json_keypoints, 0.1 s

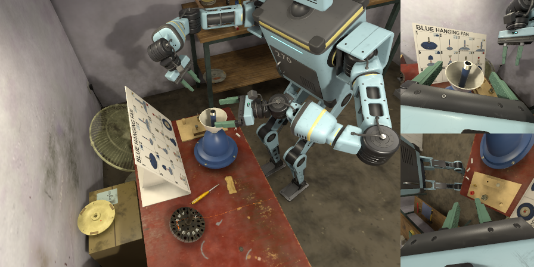R 515 -156 996, -46 25 -85, 88 23 -41, 36. L 539 69 1014, 71 -67 -22, -68 -73 0, 110. Camera 958 695 1733, -31 -60 -74, -83 54 -9
{"right": {"points": [570.7, -186.7, 1098.2, 490.7, -162.6, 1007.7, 539.7, -149.8, 984.8]}, "left": {"points": [454.0, 149.2, 1040.6, 494.8, 21.6, 1014.4, 583.9, 116.4, 1014.5]}}

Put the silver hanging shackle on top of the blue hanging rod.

{"right": {"points": [554.7, -176.0, 1063.7, 487.2, -173.8, 960.7, 533.2, -146.3, 946.1]}, "left": {"points": [454.7, 148.9, 1040.3, 495.5, 21.2, 1014.9, 584.6, 115.8, 1014.8]}}
